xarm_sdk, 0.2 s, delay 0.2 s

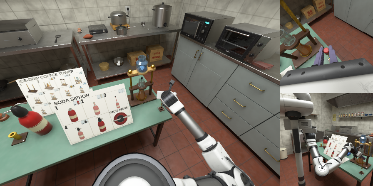R 737 -240 947, 76 -20 -61, -25 -97 1, 17. Base. Head -7 46. Camera 250 -10 1475, 69 -8 -72, -12 -99 0
arm.set_servo_cartesian([736.6, -240.0, 947.0, 179.2, -52.1, -13.9])
arm.set_gripper_position(130)
base.move(0.0, 0.0, 0.0)
head.move(-7.0, 45.8)

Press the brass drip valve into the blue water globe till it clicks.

arm.set_servo_cartesian([749.4, -199.9, 1035.8, 179.2, -52.1, -11.7])
arm.set_gripper_position(0)
head.move(-7.1, 45.7)
